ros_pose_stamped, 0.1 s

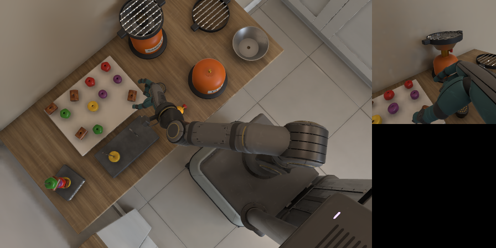R 462 187 131, 62 48 -62, 62 -79 0, 45, tips 13 0 105, 12 78 106, 5 37 62. Base. Camera 182 243 1084, 12 -11 -99, -66 -75 0
pose: {position: {x: 0.4617, y: 0.1872, z: 0.1306}, orientation: {x: -0.851, y: -0.293, z: -0.412, w: 0.141}}
gripper: {position: 0.0451}
thumb: {thumb_x: 0.0125, thumb_y: -0.0001, thumb_z: 0.1047}
index: {index_x: 0.0122, index_y: 0.0784, index_z: 0.1055}
middle: {middle_x: 0.0055, middle_y: 0.0368, middle_z: 0.0620}
base: {forward: 0.0000, left: 0.0000, turn_left: 0.000}

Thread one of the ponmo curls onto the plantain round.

pose: {position: {x: 0.4619, y: 0.1680, z: 0.0757}, orientation: {x: -0.851, y: -0.288, z: -0.415, w: 0.141}}
thumb: {thumb_x: 0.0125, thumb_y: 0.0000, thumb_z: 0.1047}
index: {index_x: 0.0122, index_y: 0.0786, index_z: 0.1055}
middle: {middle_x: 0.0047, middle_y: 0.0363, middle_z: 0.0618}
base: {forward: -0.0001, left: 0.0001, turn_left: 0.000}
